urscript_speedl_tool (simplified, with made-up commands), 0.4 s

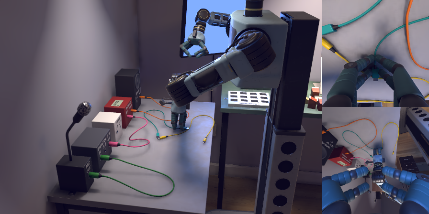R 143 433 1541, -26 79 -56, 90 0 -43, 23, tips 19 -20 109, 19 20 109, -19 20 109, -19 -20 109. L 70 700 1347, 0 100 0, 27 0 96, 0, tips 19 6 133, 19 -8 133, -19 -14 131, -19 14 131. Base. Camera 717, -1 41 91, 100 2 0

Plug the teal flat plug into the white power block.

right: speedl(in_tool([0.000, 0.000, 0.000, 0.00, 0.00, 0.00]), a=5)
right: rq_move(202)
right: set_thumb([0.000, 0.000, 0.000])
right: set_index([0.000, 0.000, 0.000])
right: set_middle([0.000, 0.000, 0.000])
right: set_ring([0.000, 0.000, 0.000])
left: speedl(in_tool([-0.002, -0.002, -0.012, 0.00, 0.00, 0.00]), a=5)
left: rq_move(255)
left: set_thumb([0.000, -0.014, -0.012])
left: set_index([0.000, 0.022, -0.019])
left: set_middle([0.000, 0.024, -0.017])
left: set_ring([0.000, -0.023, -0.015])
set_base([0.000, 0.000, 0.000])
